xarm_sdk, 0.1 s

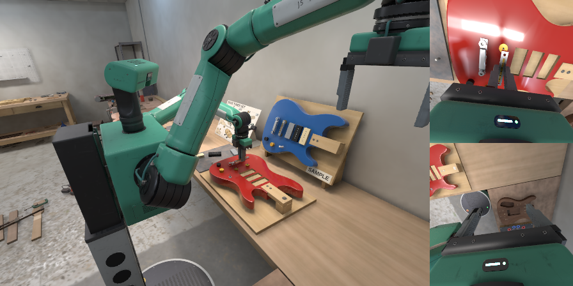R 387 -569 543, 0 0 -100, 0 -100 0, 110. L 541 38 129, 0 0 -100, 0 -100 0, 13. Base. Camera -19 -737 655, 42 81 -41, 87 -49 -6
right.set_servo_cartesian([387.0, -569.0, 542.6, -179.9, 0.1, 0.0])
right.set_gripper_position(850)
left.set_servo_cartesian([540.8, 37.8, 128.8, -179.9, -0.3, 0.0])
left.set_gripper_position(99)
base.move(0.0, 0.0, 0.0)

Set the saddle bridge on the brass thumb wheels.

right.set_servo_cartesian([386.9, -568.7, 542.7, -180.0, 0.1, 0.0])
left.set_servo_cartesian([540.6, 38.1, 123.0, -179.9, -0.3, 0.0])
left.set_gripper_position(2)
base.move(0.1, 0.0, 0.0)
